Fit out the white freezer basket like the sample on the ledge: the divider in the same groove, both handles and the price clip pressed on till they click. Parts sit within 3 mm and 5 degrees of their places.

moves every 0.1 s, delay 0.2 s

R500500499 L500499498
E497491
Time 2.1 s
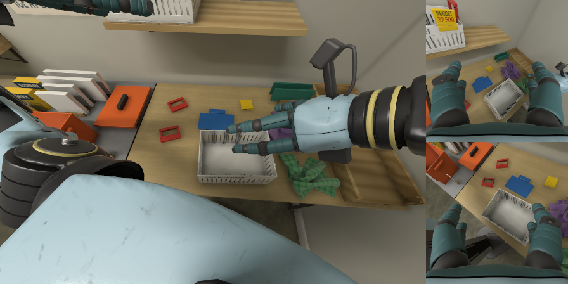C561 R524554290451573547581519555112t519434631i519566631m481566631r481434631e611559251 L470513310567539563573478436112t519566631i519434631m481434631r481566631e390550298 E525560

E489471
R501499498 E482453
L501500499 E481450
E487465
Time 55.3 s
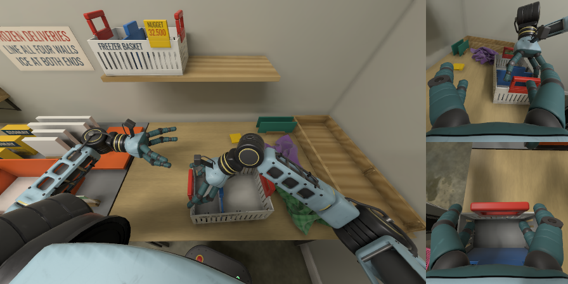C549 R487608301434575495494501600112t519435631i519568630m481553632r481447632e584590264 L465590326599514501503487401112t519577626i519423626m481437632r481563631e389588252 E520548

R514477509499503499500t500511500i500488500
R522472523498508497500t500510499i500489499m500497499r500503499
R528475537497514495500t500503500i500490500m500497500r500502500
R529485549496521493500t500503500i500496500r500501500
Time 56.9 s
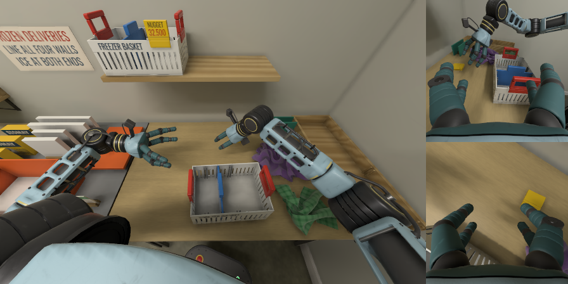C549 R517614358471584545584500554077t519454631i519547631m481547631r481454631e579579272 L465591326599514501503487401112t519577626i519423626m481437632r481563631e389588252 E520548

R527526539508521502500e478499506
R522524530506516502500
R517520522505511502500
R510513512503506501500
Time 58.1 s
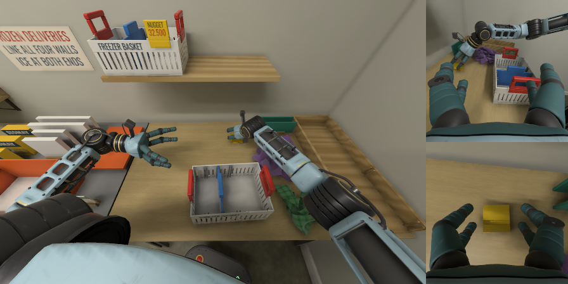C549 R532629380491577563599500515077t519454631i519547631m481547631r481453631e568580275 L465591326599514501503487401112t519577626i519423626m481437632r481563631e389588252 E520548

R488479464
R490481468e518503493
R493487479
hold
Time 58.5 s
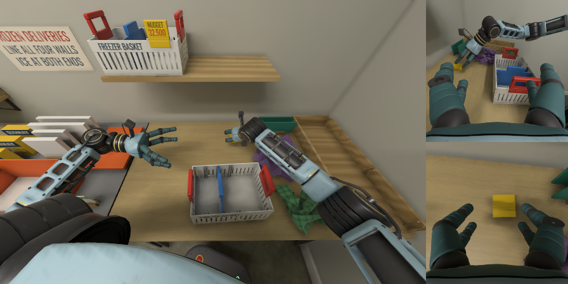C549 R528622370491577563599500514077t519454631i519547631m481547631r481453631e576584271 L465591326599514501503487401112t519577626i519423626m481437632r481563631e389588252 E520548

hold
hold
B501500500
B509499501
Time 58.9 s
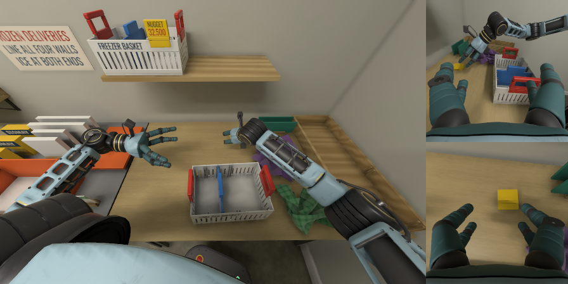C549 R526619365491577563599500515077t519454631i519547631m481547631r481453631e579583270 L465590326599514501503487401112t519577626i519423626m481437632r481563631e389588252 E520548

B522496503
B533494504
B535494504
B529495503
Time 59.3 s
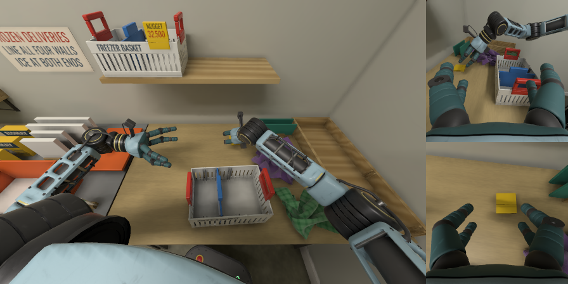C548 R527618365491577564599500515077t519454631i519547631m481547631r481453631e580584270 L465590327599514501503488401112t519577626i519423626m481437632r481563631e389589253 E520548

B515498502
hold
hold
hold
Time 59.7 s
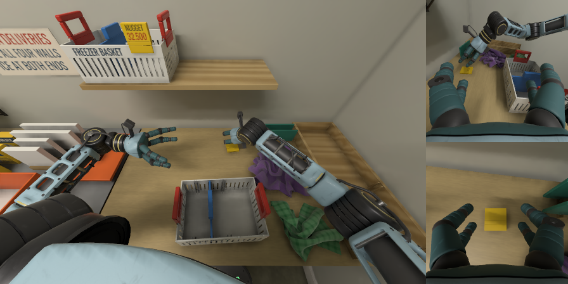C549 R525620363490577563599500515077t519454631i519547631m481547631r481453631e578583268 L464591325599515501503487401112t519577626i519423626m481437632r481563631e388588249 E520548

hold
hold
hold
hold
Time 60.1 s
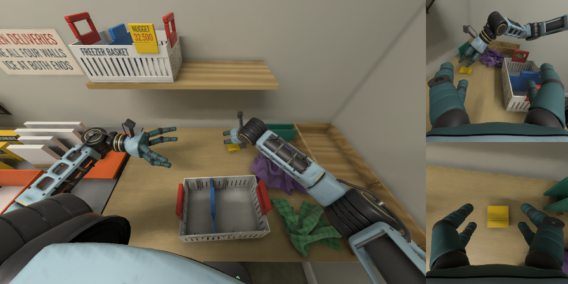C549 R526619365491577563599500514077t519454631i519547631m481547631r481453631e579583270 L465590327599514501503487401112t519577626i519423626m481437632r481563631e389588252 E520548

hold
hold
hold
hold
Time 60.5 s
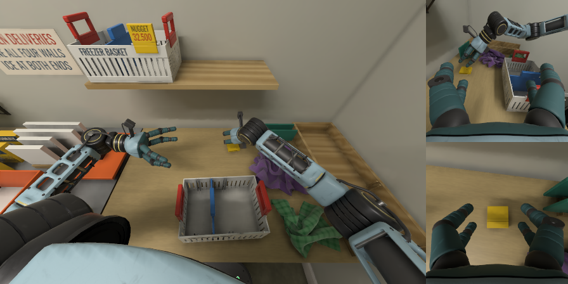C549 R526619365491577563599500515077t519454631i519547631m481547631r481453631e580583270 L465590326599514501503487401112t519577626i519423626m481437632r481563631e389588252 E520548

hold
R499508512
R498517524501500500500
R497525529
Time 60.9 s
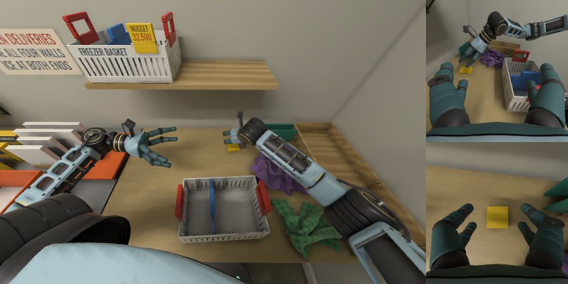C549 R526619365491577563599500515077t519454631i519547631m481547631r481453631e579583270 L465590326599514501503487401112t519577626i519423626m481437632r481563631e389588252 E520548

R497526524
R498518514
R500508505
hold
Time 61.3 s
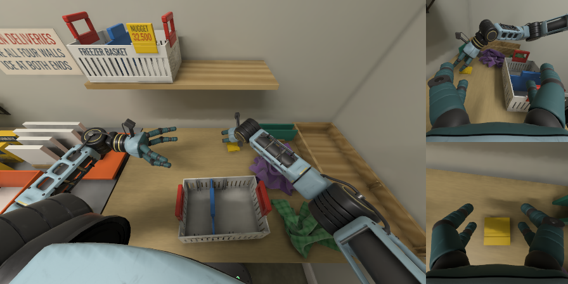C549 R525628374491577563599500515077t519454631i519547631m481547631r481453631e571583273 L465590326599514501503487401112t519577626i519423626m481437632r481563631e389588252 E520548

hold
hold
R500505499
R500510499
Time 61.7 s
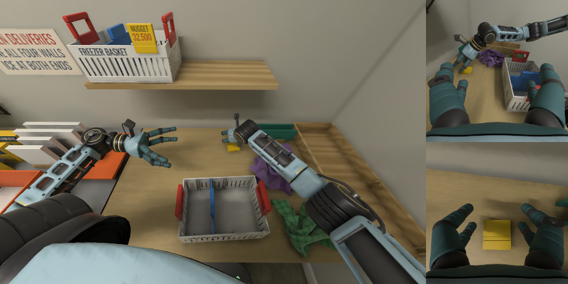C549 R525629375491577564599500515077t519454631i519547631m481547631r481453631e569583274 L465590326599514501503487401112t519577626i519423626m481437632r481563631e389588252 E520548

R500513499
R500511499
R501509498500501500500
R501507498
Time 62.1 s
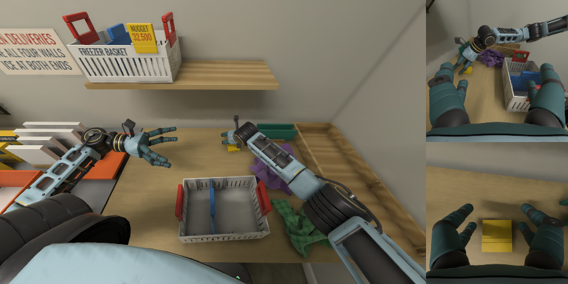C549 R525632375491577564599500515077t519454631i519547631m481547631r481453631e568584273 L465590326599514501503487401112t519577626i519423626m481437632r481563631e389588252 E520548

hold
hold
R501500499
hold
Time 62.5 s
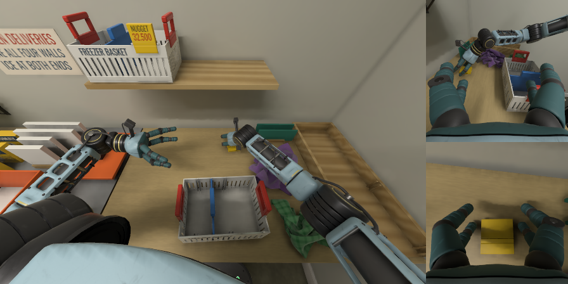C549 R525635375491577564599500514077t519454631i519547631m481547631r481453631e567585273 L465590326599514501503487401112t519577626i519423626m481437632r481563631e389588252 E520548

hold
R500499499
R500498499
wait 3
Rt500490500i500509500m500491500r500508500
Rt500482500i500507501m500477500r500524500
Rt500482499i500507501m500482502r500520502
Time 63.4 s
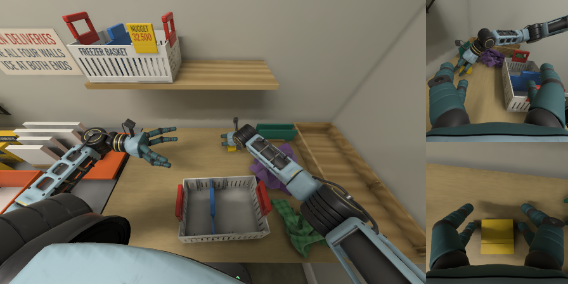C549 R525634375491577564599500514078t519453631i519547631m481547631r481453631e567584273 L465590326599514501503487401112t519577626i519423626m481437632r481563631e389588252 E520548

Rt500487499i500506501m500484502r500518502
Rt500494499i500507500m500485502r500517501
Ri500508500m500483501r500520499
Ri500508499m500481500r500520498
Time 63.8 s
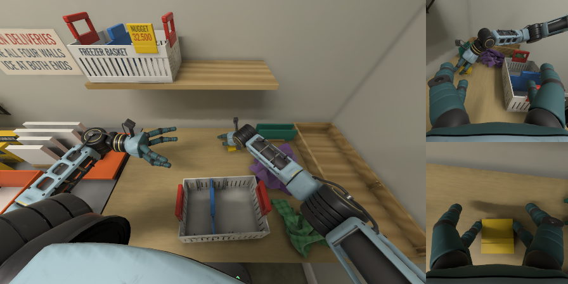C549 R525634375491577564599500514107t519433631i519556632m481536633r481465634e567584273 L465590326599514501503487401112t519577626i519423626m481437632r481563631e389588252 E520548

Ri500508499
hold
Ri500503499m500481498
hold
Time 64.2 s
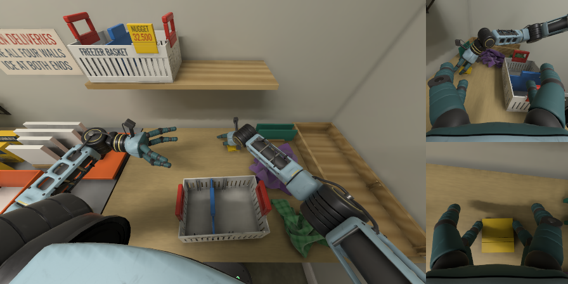C549 R525634375491577564599500514112t519432631i519566631m481536635r481465635e567584273 L465590327599514501503487401112t519577626i519423626m481437632r481563631e389588252 E520548

hold
R502497498500501501500 L516497501502500501500t500478505i500523505m500511499r500489499
R503491496499502503500 L532494503505499501500t500477505r500489500
R507482492498505507500e516498498 L552491506507499502500m500510500r500489500
R512473487496509512500 L564489506509500502500t500487501i500514501m500509500r500495500
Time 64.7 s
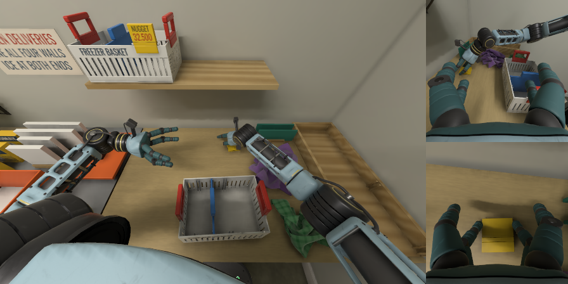C549 R525634375492577563599500513112t519432631i519568630m481536635r481465635e567584273 L468590327599515501503488401112t519567630i519431629m481442632r481559632e389588253 E520548

R520466481494515518500 L572488505510501502500t500495500i500511500m500505500r500496500
R528463477492519523500 L574489505511501502500t500495500i500505500r500496500e504484559
R538460476491522526500 L574490505511499503500t500496500i500504500m500502500r500496500e511485562
R545459476490524528500 L573490505512498503500t500488500i500518500m500518500r500482500
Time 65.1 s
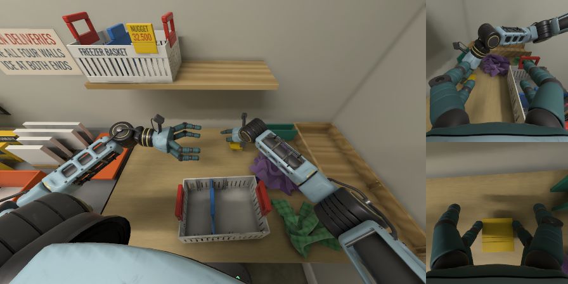C549 R530624370487578561599516500112t519432631i519568630m481536635r481465635e574584271 L490587329599517502502499400085t519551631i519450631m481451631r481551631e389587265 E520548

R552459477489524528500 L571489505513497503500t500498500i500502500m500501500r500498500
R557459478489524528500e534498481 L569488505513497504500t500485499i500523498m500522498r500478498
R560461481489522526500e531494483 L568487505513496504500t500504500i500493500m500493500r500506500e549513547
R563462484489521524500e528491485 L567485505513495504500e557518541
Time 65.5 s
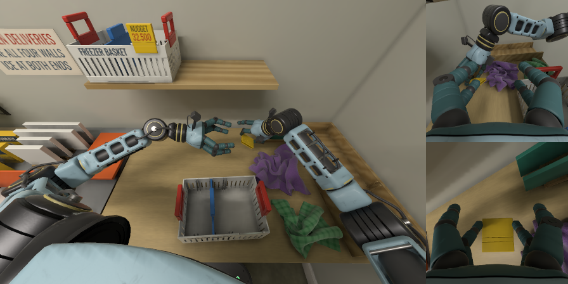C549 R545610362477579557584545470112t519432631i519568630m481536635r481465635e587586264 L515584332598520506504513401068t519543631i519459631m481459632r481541632e395584286 E520548

R564464486489519522500 L567484505513494504500m500487500r500512500
R566465488489517521500 L566482506513494505500m500493499
R566465490490516519500 L567481508513494505500
R566465491489514517500 L568480509512494505500
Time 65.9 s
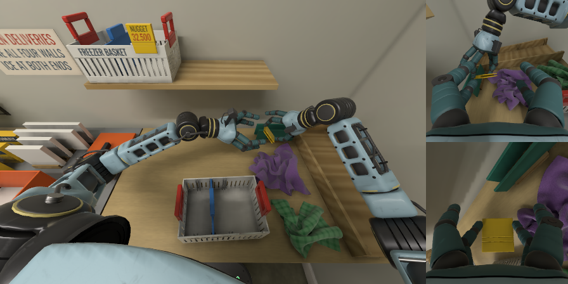C549 R566598357468579553558560445112t519432631i519568630m481536635r481465635e597584258 L538580334596523514508528404076t519546631i519454632m481455632r481545632e413590301 E520548

R565465491489513515500 L569480510512494505500
R563465491489513514500 L570479510512494506500
R557466490489512513500 L567480510511495506500
R550468490489511511500 L563482508510496505500
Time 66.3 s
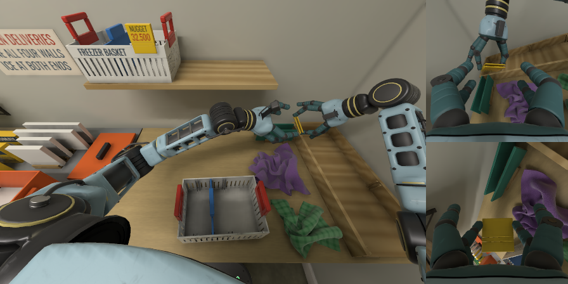C549 R590586354460578549534562429112t519432631i519568630m481536635r481466635e602577258 L562573338593527524511542410077t519547631i519453632m481453631r481547631e439592310 E520548

R539474491491509509500 L553485506508497504500
R529479492493508507500 L541489504506498503500
R516487495 L524492502
R506493497498503501500
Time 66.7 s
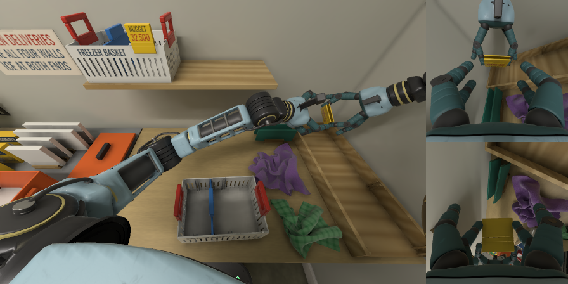C549 R607575351455577545516556419112t519432631i519568630m481536635r481466635e604565261 L583568342590529531512553416078t519547631i519453632m481453631r481547631e462584313 E520548

hold
hold
hold
hold
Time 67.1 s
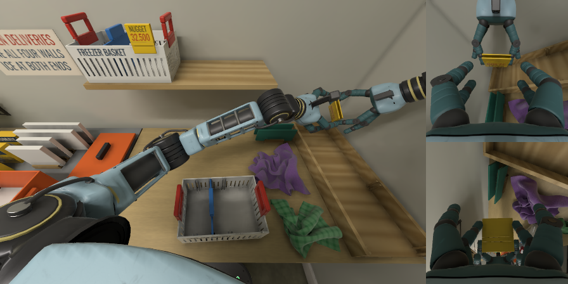C549 R610573350455578544511554417112t519432631i519568630m481536635r481466635e605560261 L587567342590530532512554417078t519547631i519453632m481453631r481547631e468580313 E520548

hold
R497499499 L498499500
R496499499 L497499500
hold
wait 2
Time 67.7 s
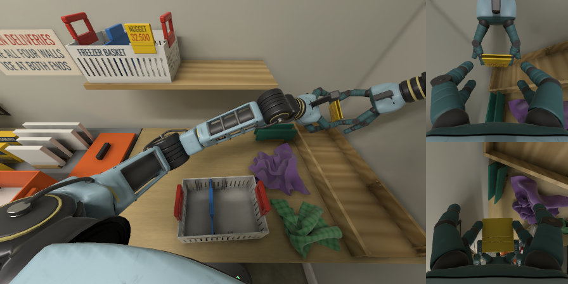C549 R610573350455578544511554417112t519432631i519568630m481536635r481466635e604560261 L587567342590529532512554417078t519547631i519453632m481453631r481547631e468581313 E520548

L508504505501500499500t500499500i500501500m500501500r500499500
L518509509502501499500t500495500i500507500m500508500r500492500e516498494
L522510510502501499500t500500499i500500499m500501500r500499500
R498500499 L519508507t500501500i500500499r500501500
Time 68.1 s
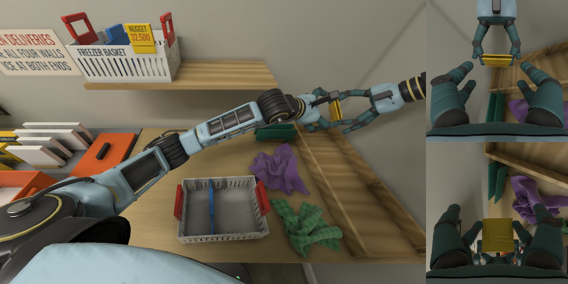C549 R610573350455578544511554417112t519432631i519568630m481536635r481466635e605561261 L588567343590529532512555417077t519547631i519453632m481453631r481547631e469580313 E520548

L511503504
L504500501i500499500
hold
hold
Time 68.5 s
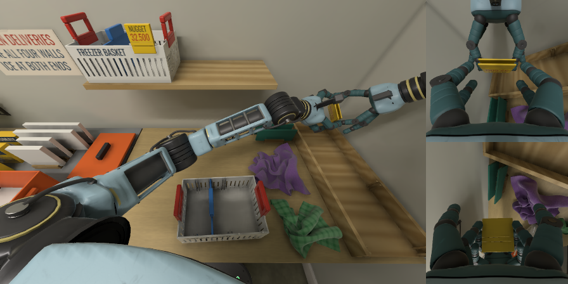C549 R609573350455578544511554417112t519432631i519568630m481536635r481466635e604561261 L595570346591528532512556418076t519546631i519455631m481455631r481545631e474579311 E520548

hold
L501500499t500495500i500506500m500506500r500495500
L502501499500501499500t500489500i500512500m500512500r500489500
L502501499t500489500i500512500m500512500
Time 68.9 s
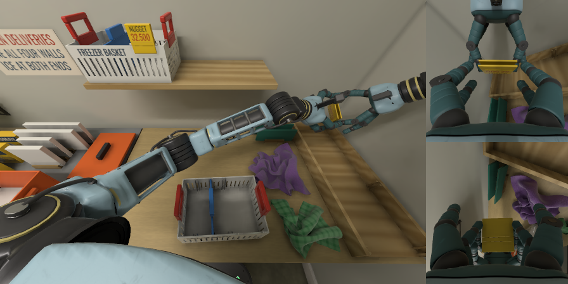C549 R609573350455578544511554417112t519432631i519568630m481536635r481466635e605561261 L595570346591528532512556418076t519546631i519454631m481454631r481546631e475579311 E520548

Lt500489500i500512500m500512500r500489500
Lt500488500m500512500r500488500
Lt500501500i500499500m500512500r500488500
Lm500511500r500488500
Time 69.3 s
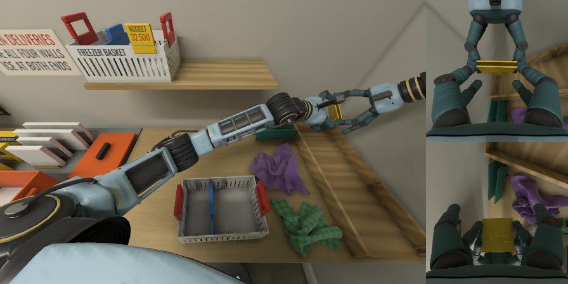C549 R609573350455578544511554417112t519432631i519568630m481536635r481466635e604561261 L596571346591527531511556418057t519536631i519463631m481466631r481536631e475579310 E520548

Lt500482495i500529493m500524492r500476492
Lt500463486i500553476m500542474r500457474
Lt500452475i500563455m500549455r500451455
Lm500534468r500465468
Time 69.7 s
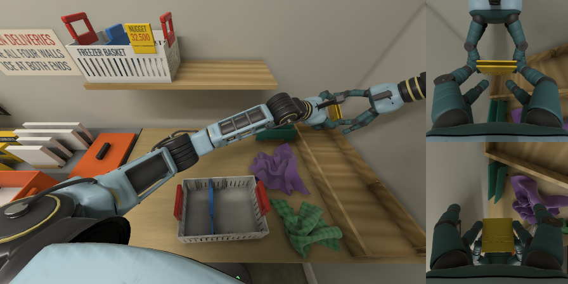C549 R609573350455578544511554417112t519432631i519568630m481536636r481466635e604561261 L596571346591527531511556418055t519535631i519464631m481480630r481521631e475579310 E520548

Lt500452475i500565452m500534469r500466469
Lt500453475m500533469
Rm500509500r500493500
Rm500517499r500478498
Rm500523497r500472496
Rm500514497r500479496
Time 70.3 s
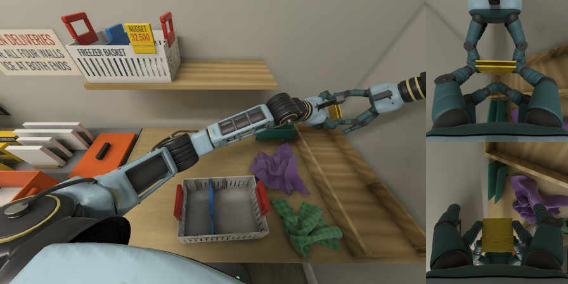C549 R609573350455578544511554416112t519432631i519568630m481537636r481465635e604561261 L597571346591527531512556418051t518532630i519464631m481496623r481505624e475579310 E520548

Rm500501498r500498498
Rm500496498r500506499
Rm500495499r500508500
Rm500495498r500507499
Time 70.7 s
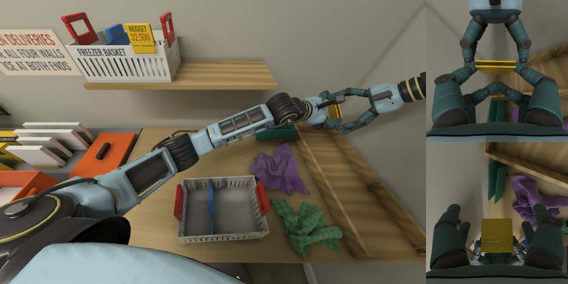C549 R609573350455578544511554417112t519432631i519568630m481554633r481442632e604561261 L597571346591527531511556418051t518532630i519464631m481496623r481505624e475579310 E520548

Rr500505499
Rm500498499
hold
hold
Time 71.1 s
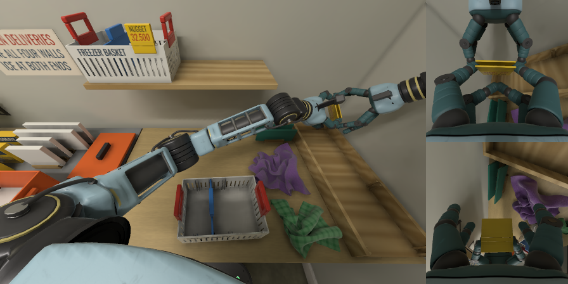C549 R609573350455578544511554417112t519432631i519568630m481548632r481451632e604561261 L597571346591527531511556418051t518532630i519464631m481496623r481505624e475579310 E520548

R501493495
R505488492
R507483490
R508482489
R511477486
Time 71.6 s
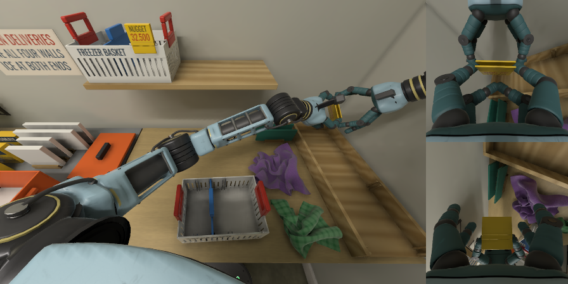C549 R610572349455578544511554417112t519432631i519568630m481547631r481453631e605560261 L597571346591527531511556418051t518532630i519464631m481496623r481505624e475579310 E520548

R514472483
R516468481
R516468481
R510477486
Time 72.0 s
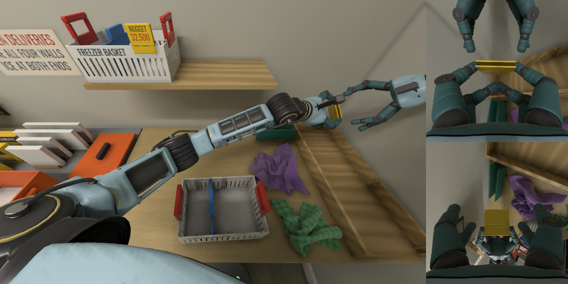C549 R615564345455578544511554417112t519432631i519568630m481547631r481453631e607556260 L597571346591527531511556418051t518532630i519464631m481496623r481505624e475579310 E520548

R504488492
hold
R498499499
hold
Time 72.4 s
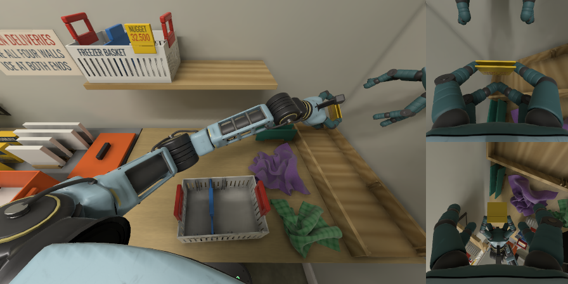C549 R619556340455578544511554417112t519432631i519568630m481547631r481453631e608550259 L596571347591527531511556418051t518532630i519464631m481496623r481505624e475579310 E520548

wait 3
R497499499
hold
Lt500454476i500564451r500466468
hold
hold
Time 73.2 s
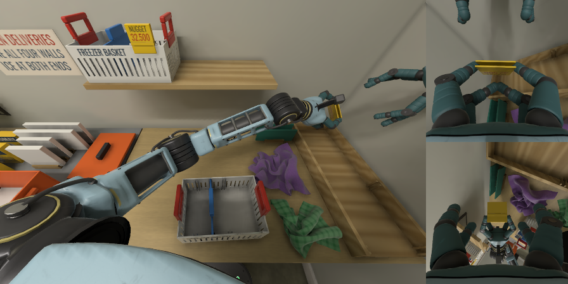C549 R619556340455578544511554417112t519432631i519568630m481547631r481453631e608550259 L596571347591527531511556418051t518532630i519464631m481496623r481505624e475579310 E520548

B497499500
B487495500
B473489499
B461483499
